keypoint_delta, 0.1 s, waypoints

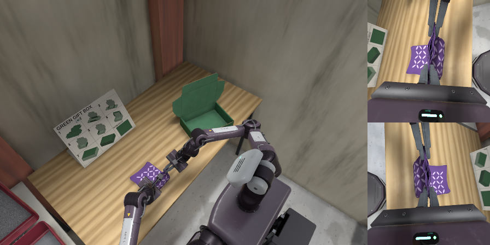R -79 1165 629, -62 78 -13, -67 -43 60, 5. L -146 1165 550, 2 77 63, 72 43 -54, 4. Base. Camera 2073, 1 77 64, 100 -1 0

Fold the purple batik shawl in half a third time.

R484502516510502490515509485 L484501515509504492515511488 B500500500
